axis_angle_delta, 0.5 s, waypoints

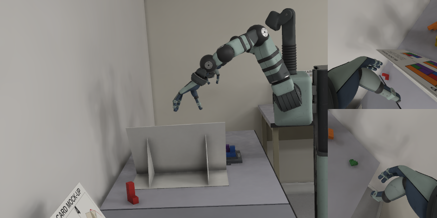R 471 -399 335, -1 0 -100, 100 0 -1, 35, tips 13 15 105, 20 63 105, 5 63 105, -8 34 55. L 467 400 341, 0 -1 -100, -100 0 0, 81, tips 13 10 103, 18 -89 104, 3 -89 105, -11 -90 102. Base. Camera 142 2004 655, 25 -95 -19, -97 -24 -8

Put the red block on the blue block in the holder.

right position: 0.0 0.0 -0.1; rotation: 0.90 -0.43 0.12 0.3; gripper: 3.6; thumb: 0.0 0.0 0.0; middle: 0.0 -0.1 0.0; ring: 0.0 0.0 0.0
left position: 0.0 0.0 0.0; rotation: 0.84 -0.53 0.11 0.4
base: 1.5 5.6 -10.5
